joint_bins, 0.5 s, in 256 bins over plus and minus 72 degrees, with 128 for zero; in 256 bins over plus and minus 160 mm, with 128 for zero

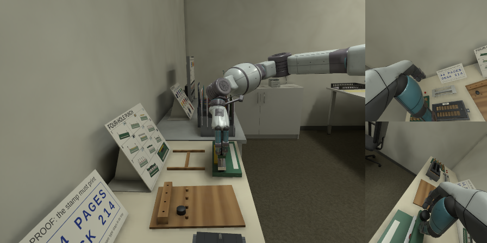R joints 110 71 -95 104 114 -53 -53, 654 -320 122, 2 0 -100, 26 97 0, 37, tips 21 29 153, 33 87 154, 8 87 155. L joints 136 41 -71 99 76 -103 61, 725 149 590, 0 0 -100, -99 -12 0, 119, tips 22 14 152, 30 -130 154, 6 -130 154. Torso joints 448. Camera 868 541 479, -7 -96 -26, -100 8 -4

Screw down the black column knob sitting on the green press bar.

127 111 132 108 141 81 59 81 128 128 128 128 128 128 128 128 128 128 128 128 128 128 128 128 255 128 128 128 128 128 128 128 128 128 128
